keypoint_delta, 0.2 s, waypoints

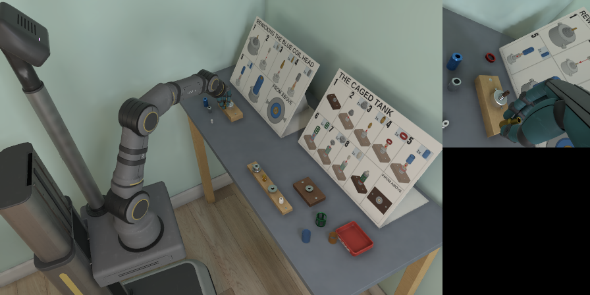R -86 940 1153, 1 100 1, 48 -1 87, 6, tips 13 28 105, 20 47 105, 6 47 106. Base. Camera 1852, -7 71 70, 99 10 0

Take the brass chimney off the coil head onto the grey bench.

R490534466502501504497501495t500504499i499497500m500498499 B500499501
